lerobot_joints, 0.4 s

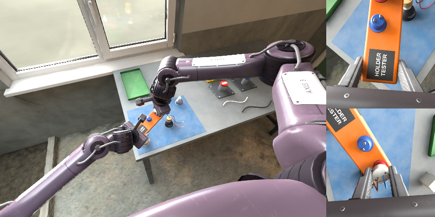R joints 90 41 -104 101 -63 -18 53, 542 -153 175, 34 5 -94, 94 6 34, 27. L joints 35 26 -65 103 -33 -54 -137, 490 -54 122, 53 -36 -77, -80 -51 -31, 55. Torso joints 763. Base. Camera 127 -28 726, 59 -22 -78, -35 -94 0
{"right_j1.pos": 90.1, "right_j2.pos": 41.3, "right_j3.pos": -104.3, "right_j4.pos": 101.4, "right_j5.pos": -63.1, "right_j6.pos": -18.3, "right_j7.pos": 53.4, "right_grip.pos": 24, "left_j1.pos": 35.1, "left_j2.pos": 26.4, "left_j3.pos": -65.3, "left_j4.pos": 103.3, "left_j5.pos": -32.8, "left_j6.pos": -54.3, "left_j7.pos": -136.7, "left_grip.pos": 50, "t1.pos": 762.6, "forward.pos": 0.0, "left.pos": 0.0, "turn_left.pos": 0.0}

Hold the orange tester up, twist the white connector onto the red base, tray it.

{"right_j1.pos": 89.6, "right_j2.pos": 41.1, "right_j3.pos": -104.5, "right_j4.pos": 101.0, "right_j5.pos": -62.7, "right_j6.pos": -18.5, "right_j7.pos": 53.1, "right_grip.pos": 0, "left_j1.pos": 35.1, "left_j2.pos": 26.6, "left_j3.pos": -65.4, "left_j4.pos": 103.5, "left_j5.pos": -32.5, "left_j6.pos": -54.2, "left_j7.pos": -136.8, "left_grip.pos": 41, "t1.pos": 762.6, "forward.pos": 0.0, "left.pos": 0.0, "turn_left.pos": 0.0}
